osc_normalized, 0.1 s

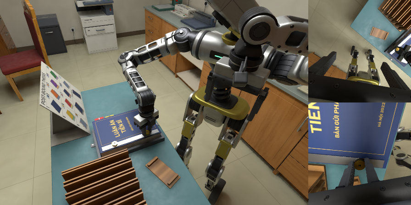R 365 -189 81, 0 0 -100, -99 13 0, 25. L 383 128 433, 0 0 -100, 0 -100 0, 110. Base. Camera 802 208 755, -60 -48 -64, -63 77 1

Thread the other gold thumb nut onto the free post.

[0.000, 0.000, 0.000, 0.000, 0.000, -0.005, 0.28, 0.000, 0.000, 0.000, 0.000, 0.000, 0.000, -1.00, 0.000, 0.000, 0.000]
